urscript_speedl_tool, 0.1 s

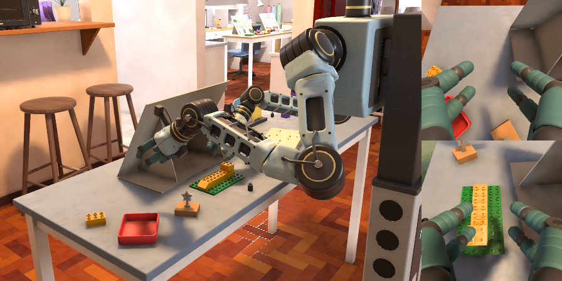R 26 465 1239, -50 63 -60, -77 0 64, 44, tips 19 -30 131, 19 30 131, -19 30 131, -19 -30 131. L -158 405 1032, -59 66 46, 62 1 78, 44, tips 19 30 131, 19 -30 131, -19 -30 131, -19 30 132. Base. Camera 1353, 0 33 94, 100 1 0

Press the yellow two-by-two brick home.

speedl(in_tool([-0.032, 0.003, 0.039, 0.00, 0.00, 0.00]), a=5) # right
rq_move(155) # right
set_thumb([0.000, 0.000, 0.000]) # right
set_index([0.000, 0.000, 0.000]) # right
set_middle([0.000, 0.000, 0.000]) # right
set_ring([0.000, 0.000, 0.000]) # right
speedl(in_tool([0.000, 0.000, 0.000, 0.00, 0.00, 0.00]), a=5) # left
rq_move(156) # left
set_thumb([0.000, 0.000, 0.000]) # left
set_index([0.000, 0.000, 0.000]) # left
set_middle([0.000, 0.000, 0.000]) # left
set_ring([0.000, 0.000, 0.000]) # left
set_base([0.000, 0.000, 0.00])
